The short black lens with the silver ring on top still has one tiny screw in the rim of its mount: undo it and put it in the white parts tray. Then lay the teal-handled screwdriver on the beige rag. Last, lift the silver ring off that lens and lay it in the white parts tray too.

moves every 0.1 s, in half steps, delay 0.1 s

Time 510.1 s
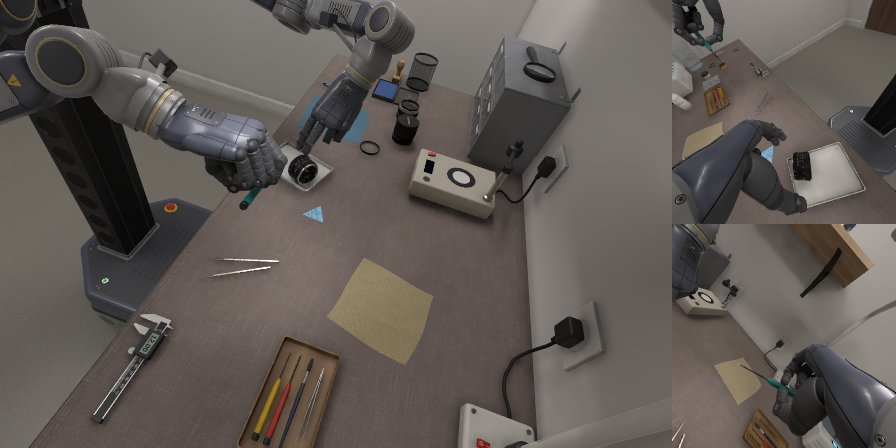C548 R492585339543589482590456499000t518535607i519554609m507545564r490543557l478542552e377580322 L511611409486593533554479582086t515504624i524403625m506403625r490460566l479461559e493574473

L494512485499534498500
L492516486499534498500
L487532490499530498500
L481546495499522498500
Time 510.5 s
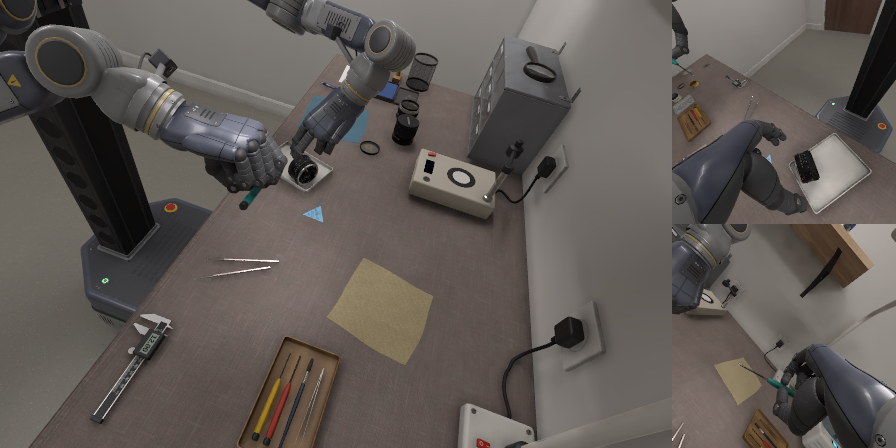C548 R491585338543589482590456499000t518535607i519554609m507545564r490543557l478542552e377580322 L510615405496594535572479566086t515504624i524403625m506403625r490460566l479461559e491571464

L479550502499512498500
L481542506
L490524506
hold
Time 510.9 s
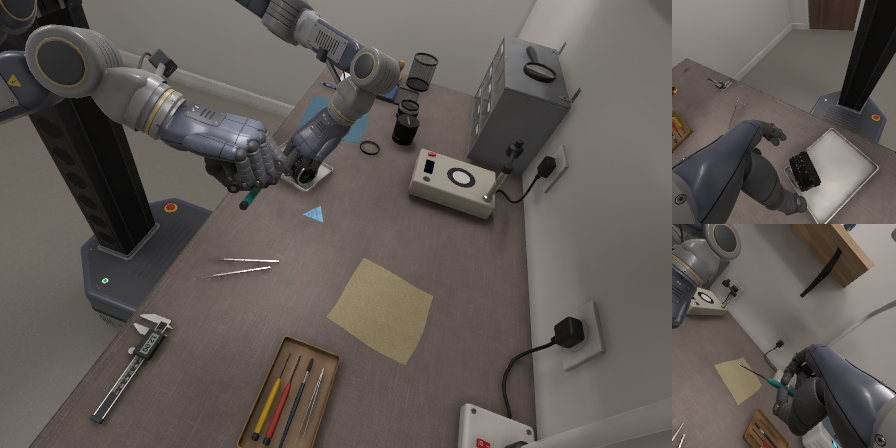C548 R492585339543589482590456499000t518535607i519554609m507545564r490543557l478542552e377580322 L507624405498594535576478562086t515504624i524403625m506403625r490460566l479461559e489577465

hold
hold
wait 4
R500498506
L498498505
